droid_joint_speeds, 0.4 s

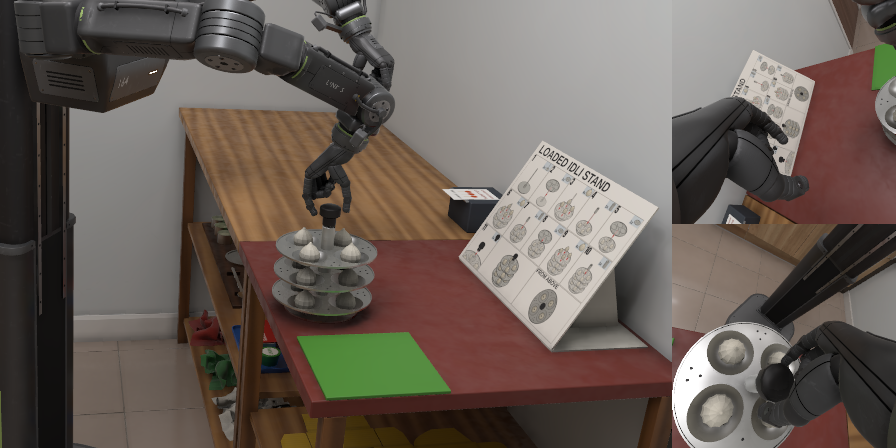R joints 98 8 -120 69 127 -79 -130, 509 -30 190, 27 1 -96, -96 -1 -27, 30, tips 12 10 104, 13 69 105, 5 36 62, -9 34 55, -18 33 50. L joints 114 59 -108 119 74 -61 51, 513 191 349, 0 0 -100, -97 26 0, 25, tips 12 -13 104, 13 -65 105, 5 -37 62, -8 -34 56, -18 -33 50. Torso joints 861. Base. Camera 869 -1511 703, -21 92 -33, 96 26 9

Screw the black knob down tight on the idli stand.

[0.23, -0.20, -0.36, 0.13, -0.05, 0.06, -1.20, 0.63, 0.000, 0.000, 0.000, 0.000, 0.000, 0.000, 0.000, 0.000, 0.000, 0.000, 0.000, 0.000, 0.000, 0.000, 0.000, 0.00, 0.00, 0.00, 0.00, 0.00, 0.00, 0.00, 0.69, 0.000, 0.000, 0.000, 0.000, 0.000, 0.000, 0.000, 0.000, 0.000, 0.000, 0.000, 0.000, 0.000, 0.000, 0.000, 0.002, 0.000, 0.000, 0.000]
